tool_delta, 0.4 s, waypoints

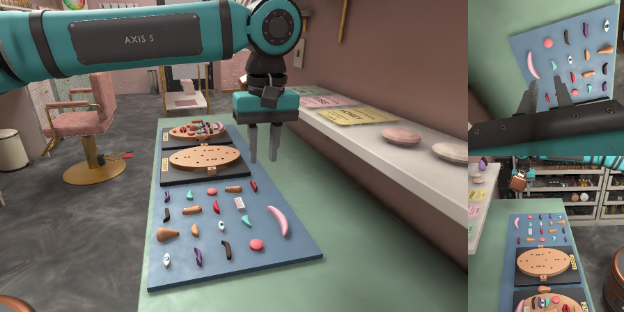R 55 221 460, -1 100 0, -98 -1 -19, 29. Camera 418, 0 43 90, 100 1 0

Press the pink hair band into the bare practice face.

R504497512501500497500
